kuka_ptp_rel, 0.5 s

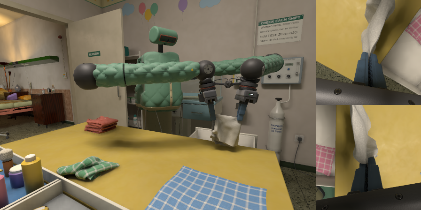R joints 86 26 -87 109 81 -82 16, 706 83 973, 11 16 -98, 92 -39 4, 2. L joints 96 49 -100 108 100 -76 -55, 747 185 973, -4 -19 -98, -93 38 -3, 3. Torso joints 653. Base. Camera 1330 -298 1143, -97 20 -16, 21 98 -2

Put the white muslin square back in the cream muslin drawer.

R: PTP_REL {A1 0.87, A2 -4.35, A3 -1.44, A4 1.51, A5 -6.26, A6 -3.32, A7 20.13}
R: GRIP(0.0)
L: PTP_REL {A1 -0.13, A2 1.95, A3 0.04, A4 -0.40, A5 0.01, A6 1.14, A7 -15.63}
L: GRIP(6.0)
SET_torso({t1 -1.0})
